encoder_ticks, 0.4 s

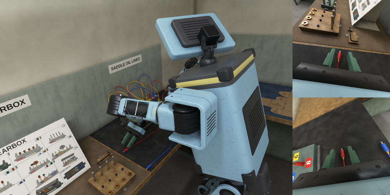R joints 104 31 -123 114 67 -108 5, 378 -299 51, 5 -75 -66, -99 4 -13, 40. L joints 104 8 -126 89 76 -107 -11, 444 203 45, 8 81 -58, 99 -10 -1, 39. Torso joints 470. Base. Camera -240 768 760, 59 -67 -44, -77 -63 -8
3232,2405,646,3347,2806,817,2109,40,3235,2139,614,3063,2910,825,1927,39,470,0,0,2048

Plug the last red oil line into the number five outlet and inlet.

3242,2355,579,3363,2752,806,2022,40,3236,2140,615,3064,2911,825,1927,39,470,0,0,2048
